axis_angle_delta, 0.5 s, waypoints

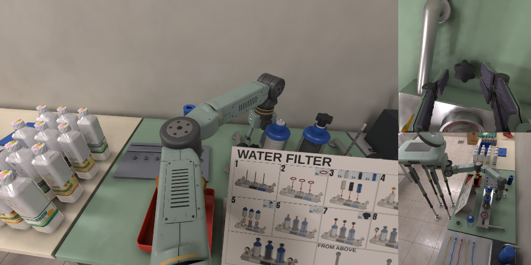R 814 -239 52, 0 0 -100, 13 -99 0, 56. Base. Camera 242 -1 544, 79 -1 -61, -1 -100 0

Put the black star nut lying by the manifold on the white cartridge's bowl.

position: 0.0 0.0 -2.3; rotation: -0.02 0.01 1.00 0.5; gripper: 2.9
base: 0.0 0.0 0.0
